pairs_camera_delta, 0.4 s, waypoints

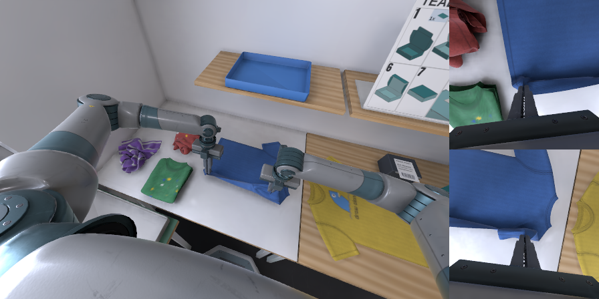R 200 167 700, 4 51 86, 95 25 -20, 3. L -80 102 800, -6 73 68, 95 26 -19, 3. Base. Head 18 52. Camera 1533, 0 -61 -79

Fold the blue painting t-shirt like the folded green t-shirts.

R: position x=+9 y=-20 z=+14 rotation rx=-2.6 ry=-0.4 rz=+0.3 grip=-3 | L: position x=+3 y=-9 z=+5 rotation rx=-3.1 ry=-0.8 rz=+0.6 grip=-2 | base forward=+0 left=+0 turn_left=+0.0
